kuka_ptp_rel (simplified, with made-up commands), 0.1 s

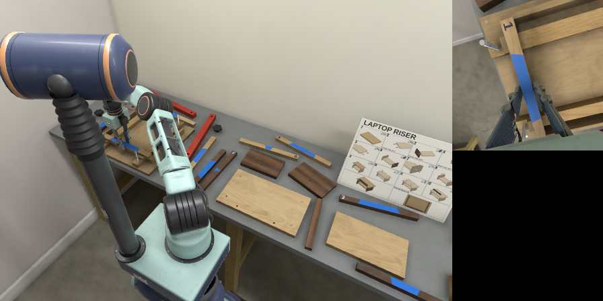R joints -46 68 39 51 -39 71 -12, 348 590 67, 0 0 -100, 100 -1 0, 30. Torso joints 401. Base. Camera -330 -310 991, 64 34 -68, 48 -88 2

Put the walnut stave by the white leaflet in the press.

PTP_REL {A1 1.80, A2 -2.16, A3 0.23, A4 3.13, A5 0.48, A6 -0.52, A7 -0.04}
GRIP(36.3)
